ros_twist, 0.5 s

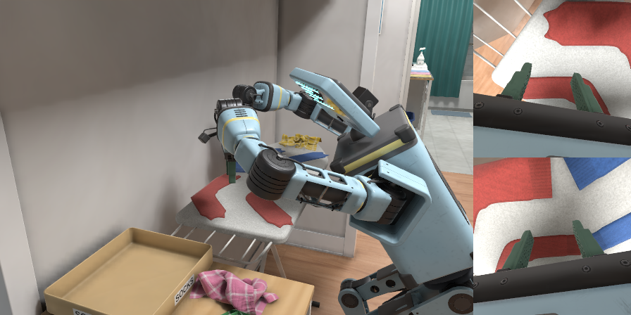R 575 -112 1016, -1 0 -100, -17 -99 0, 61. L 531 190 1019, 0 -1 -100, 43 -91 1, 61. Base. Camera 162 1256 1466, 29 -90 -33, -95 -31 -1

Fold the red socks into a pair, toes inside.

right_twist: {linear: {x: 0.111, y: 0.042, z: -0.103}, angular: {x: 0.01, y: 0.00, z: -0.15}}
right_gripper: {position: 0.055}
left_twist: {linear: {x: 0.114, y: 0.007, z: -0.099}, angular: {x: 0.00, y: 0.00, z: 0.38}}
left_gripper: {position: 0.055}
cmd_vel: {linear: {x: 0.000, y: 0.000}, angular: {z: 0.000}}
